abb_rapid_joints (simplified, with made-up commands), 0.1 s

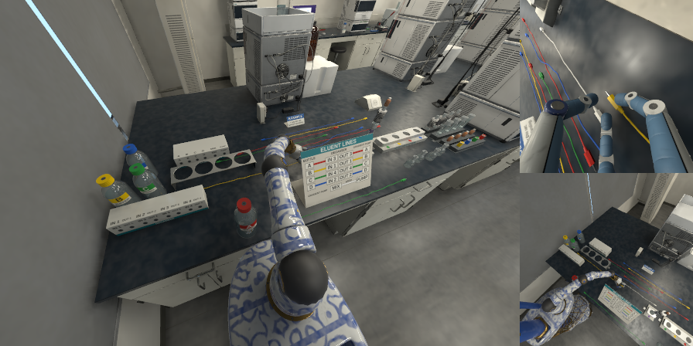R joints 9 85 -42 42 3 42 -107, 663 -408 38, 7 -66 -75, -9 74 -67, 29, tips 0 -22 147, 19 11 146, -19 11 147. Torso joints 576. Base. Camera 13 123 798, 62 -23 -75, -35 -94 0
MoveAbsJ [8.6,84.7,-42.2,41.9,2.7,42.5,-107.0], v10, fine, tool0;
g_MoveTo 29.0;
Set_thumb [0.0,-22.4,146.6];
Set_index [19.3,11.5,146.4];
Set_middle [-19.5,11.5,146.8];
Set_torso [575.9];
Set_base [0.0,0.0,0.0];

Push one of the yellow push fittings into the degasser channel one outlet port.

MoveAbsJ [9.2,86.5,-42.2,40.5,2.5,41.4,-106.2], v100, fine, tool0;
g_MoveTo 29.2;
Set_thumb [0.0,-22.6,146.7];
Set_index [19.6,11.0,147.0];
Set_middle [-19.7,11.7,146.9];
